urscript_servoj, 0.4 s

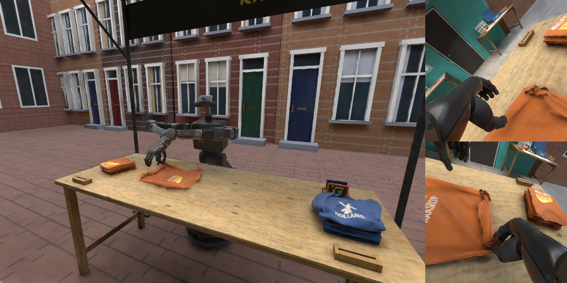R joints 117 65 -112 138 56 -75 114, 425 -218 49, 4 29 -96, 87 -48 -11, 0, tips 16 46 121, 21 59 126, 4 56 123, -12 53 121, -28 56 109. L joints 108 3 -94 65 70 -55 44, 655 -107 127, 12 -6 -99, -89 44 -14, 52, tips 15 -14 125, 21 -80 125, 4 -80 126, -13 -80 121, -28 -83 110. Torso joints 184. Base. Camera 1568 746 545, -88 -41 -22, -42 91 0
servoj([2.0359, 1.1333, -1.9571, 2.4162, 0.9743, -1.3166, 1.9980]) # right
rq_move(255) # right
set_thumb([0.016, 0.046, 0.121]) # right
set_index([0.021, 0.059, 0.126]) # right
set_middle([0.004, 0.056, 0.123]) # right
set_ring([-0.012, 0.053, 0.121]) # right
set_little([-0.028, 0.056, 0.109]) # right
servoj([1.8788, 0.0600, -1.6415, 1.1366, 1.2142, -0.9548, 0.7726]) # left
rq_move(118) # left
set_thumb([0.015, -0.014, 0.125]) # left
set_index([0.021, -0.080, 0.125]) # left
set_middle([0.004, -0.080, 0.126]) # left
set_ring([-0.013, -0.080, 0.121]) # left
set_little([-0.028, -0.083, 0.110]) # left
set_torso([0.184])
set_base([0.000, 0.000, 0.0000])

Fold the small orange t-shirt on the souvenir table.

servoj([2.0573, 1.0791, -1.9374, 2.3695, 1.1133, -1.4599, 2.1679]) # right
set_thumb([0.018, 0.059, 0.115]) # right
set_index([0.020, 0.045, 0.120]) # right
set_middle([0.004, 0.055, 0.123]) # right
set_ring([-0.012, 0.054, 0.122]) # right
servoj([1.9315, 0.1824, -1.6625, 1.2572, 1.2250, -1.0537, 0.8818]) # left
rq_move(106) # left
set_thumb([0.015, -0.011, 0.125]) # left
set_index([0.021, -0.082, 0.125]) # left
set_middle([0.004, -0.082, 0.126]) # left
set_ring([-0.013, -0.083, 0.121]) # left
set_little([-0.028, -0.084, 0.110]) # left
set_torso([0.183])
set_base([0.000, 0.000, 0.0001])
